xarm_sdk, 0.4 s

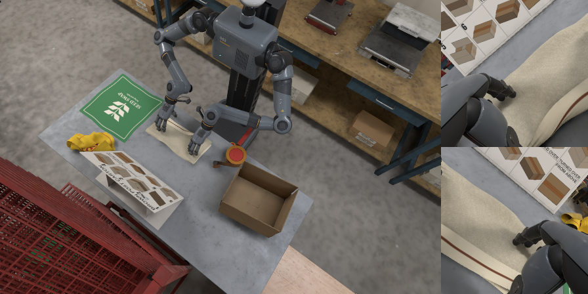R 499 -147 15, -1 1 -100, 100 -2 -1, 96, tips 17 -8 123, 29 104 124, 6 116 120, -17 101 122. L 506 61 15, -1 0 -100, -100 1 1, 96, tips 17 10 123, 29 -105 123, 6 -115 121, -17 -101 121. Base. Camera 979 446 1299, -37 -19 -91, -58 81 7
right.set_servo_cartesian([498.8, -146.7, 15.0, -179.2, -0.8, 89.1])
right.set_gripper_position(850)
right.move_thumb(16.7, -7.7, 123.5)
right.move_index(28.9, 104.1, 123.6)
right.move_middle(5.6, 116.4, 120.4)
right.move_ring(-17.4, 101.1, 121.5)
left.set_servo_cartesian([505.9, 61.3, 14.8, 179.2, 0.2, -90.8])
left.set_gripper_position(850)
left.move_thumb(16.5, 10.2, 122.6)
left.move_index(29.0, -105.4, 123.2)
left.move_middle(5.6, -115.4, 121.5)
left.move_ring(-17.4, -101.0, 121.5)
base.move(0.0, 0.0, 0.0)

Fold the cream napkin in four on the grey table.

right.set_servo_cartesian([493.9, -146.9, 12.5, -179.4, -0.8, 89.1])
right.set_gripper_position(798)
right.move_thumb(16.9, -7.7, 123.6)
right.move_index(28.7, 97.3, 125.5)
right.move_middle(5.6, 99.4, 125.2)
right.move_ring(-17.0, 101.5, 121.5)
left.set_servo_cartesian([500.6, 61.4, 13.0, 179.2, 0.2, -90.8])
left.set_gripper_position(685)
left.move_thumb(16.7, -8.3, 126.5)
left.move_index(27.8, -90.8, 126.9)
left.move_middle(5.6, -102.0, 125.6)
left.move_ring(-17.4, -98.0, 121.5)
